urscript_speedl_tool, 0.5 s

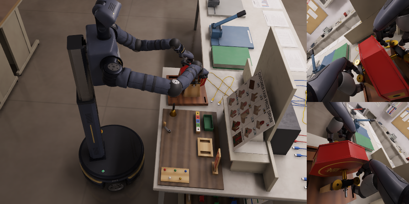R 332 1357 1499, 0 100 -1, 57 1 82, 17, tips 15 25 124, 15 70 126, 6 43 73, -10 42 63, -22 41 58. L 268 1358 1648, -1 100 0, -98 -1 -20, 16, tips 15 -25 124, 15 -69 125, 6 -43 73, -10 -39 64, -21 -39 59. Base. Camera 1535, 1 73 69, 100 -2 0

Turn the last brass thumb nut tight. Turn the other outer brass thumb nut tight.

speedl(in_tool([0.002, 0.000, 0.000, 0.00, 0.01, -0.94]), a=5) # right
rq_move(211) # right
set_thumb([0.000, 0.000, 0.000]) # right
set_index([0.000, 0.000, 0.000]) # right
set_middle([0.001, 0.000, 0.002]) # right
set_ring([0.000, -0.002, 0.003]) # right
set_little([0.000, -0.002, 0.001]) # right
speedl(in_tool([0.000, 0.001, 0.000, -0.01, 0.01, -0.95]), a=5) # left
rq_move(212) # left
set_thumb([0.000, 0.000, 0.000]) # left
set_index([0.000, 0.000, 0.000]) # left
set_middle([0.000, 0.000, 0.002]) # left
set_ring([0.000, -0.001, 0.002]) # left
set_little([0.000, 0.000, 0.000]) # left
set_base([0.000, 0.000, 0.000])
